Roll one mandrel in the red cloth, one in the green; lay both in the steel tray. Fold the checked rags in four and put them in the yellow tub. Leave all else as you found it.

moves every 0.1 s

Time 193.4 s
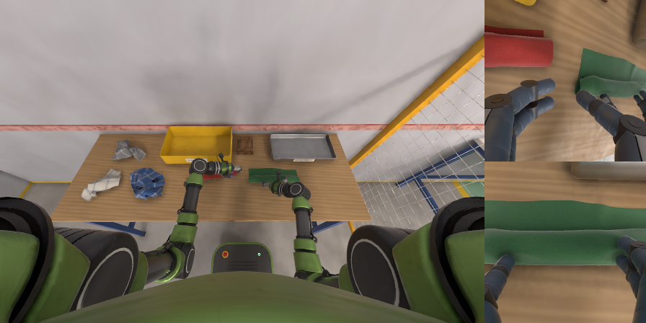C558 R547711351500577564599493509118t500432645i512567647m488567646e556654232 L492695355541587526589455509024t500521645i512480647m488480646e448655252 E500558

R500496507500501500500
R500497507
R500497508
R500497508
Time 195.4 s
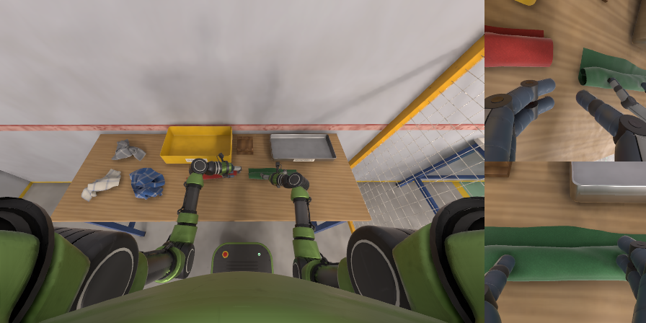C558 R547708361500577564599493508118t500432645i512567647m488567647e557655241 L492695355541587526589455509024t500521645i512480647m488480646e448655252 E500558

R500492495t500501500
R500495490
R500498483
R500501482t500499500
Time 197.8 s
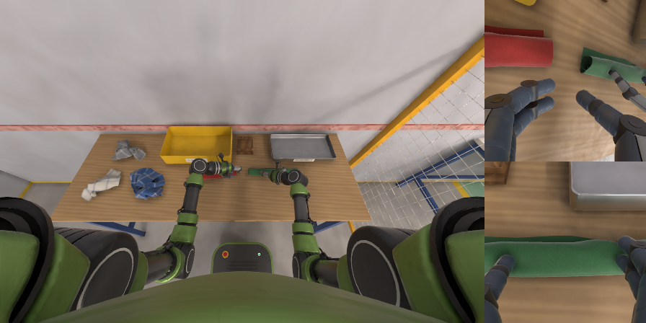C558 R547709366501577564599493507118t500431646i512567647m488567647e557655246 L492695355541587526589455509024t500521645i512480647m488480646e448655252 E500558

R500500504
Rm500500499
R500501500500500500500
hold
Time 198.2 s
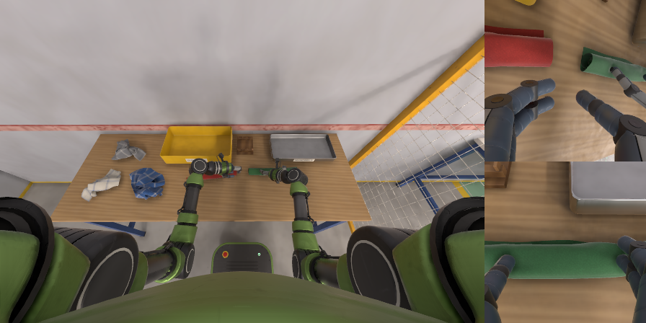C558 R547708367500577564599493508118t500432645i512567647m488567646e558655247 L492695355541587526589455509024t500521645i512480647m488480646e448655252 E500558

hold
hold
R500498498
R500494498m500500501
R500493496
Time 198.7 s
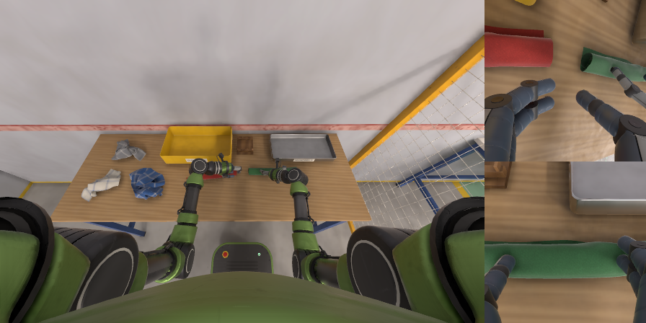C558 R547708367500577564599493508118t500432645i512567647m488567646e558655246 L492695355541587526589455509024t500521645i512480647m488480646e448655252 E500558

R500493493
R500496487
R500499482
R500504484
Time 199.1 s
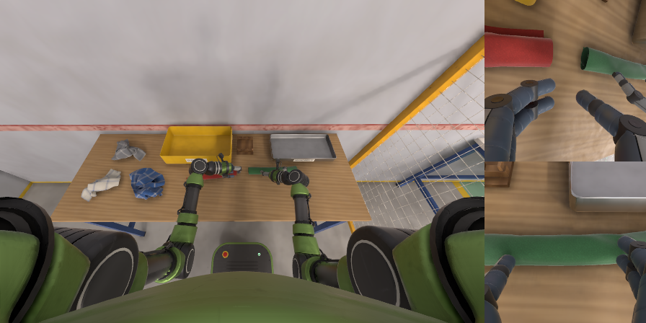C558 R547706363501577564599493508118t500432645i512567647m488567647e557655243 L492695355541587526589455509024t500521645i512480647m488480646e448655252 E500558

R500507490
R500509496
R500510499
R500509502
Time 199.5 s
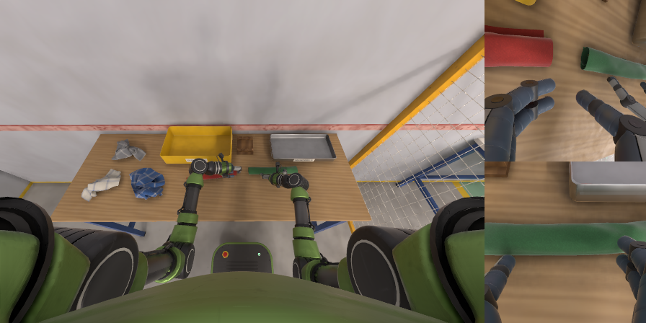C558 R547709361501577564599493508118t500432645i512567647m488567647e557655241 L492695355541587526589455509024t500521645i512480647m488480646e448655252 E500558

R500506506
R500502507
R499499507
R499497507
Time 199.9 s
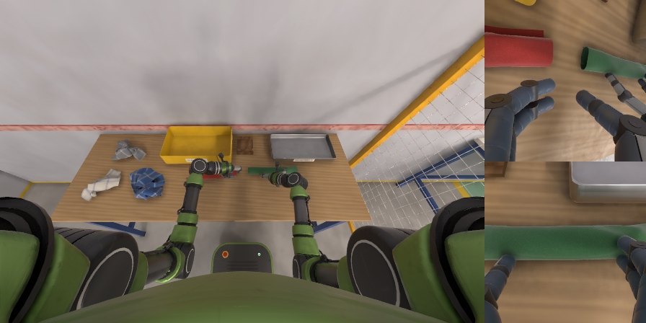C558 R547711363501577564599493508118t500432645i512567647m488567647e557655243 L492695355541587526589455509024t500521645i512480647m488480646e448655252 E500558

R500496507
R500496507
R500496508
R500497508
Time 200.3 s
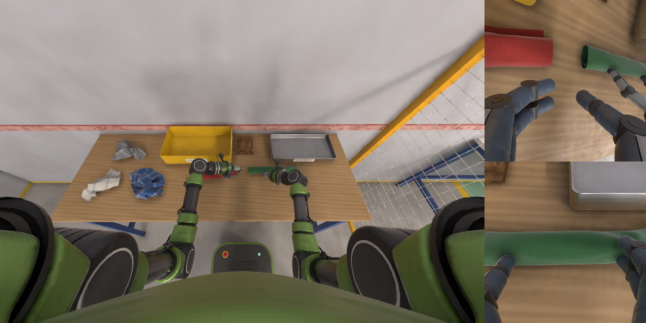C558 R547710366501577564599493507118t500432645i512567647m488567647e557655246 L492695355541587526589455509024t500521645i512480647m488480646e448655252 E500558

R500497508
R500498508m500499500
R500498508
R500498509
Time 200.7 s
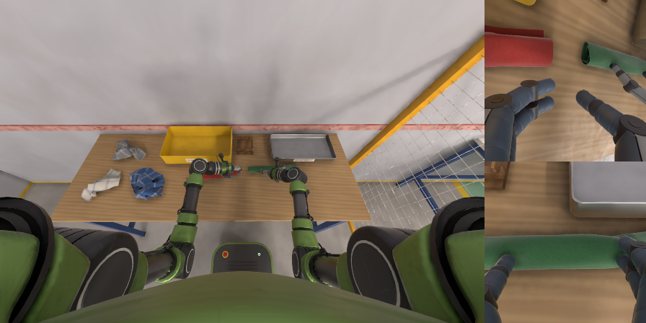C558 R547709369501577564599493508118t500432645i512567647m488567647e558655249 L492695355541587526589455509024t500521645i512480647m488480646e448655252 E500558

R500499509
R500499509
R500499508
R500500506
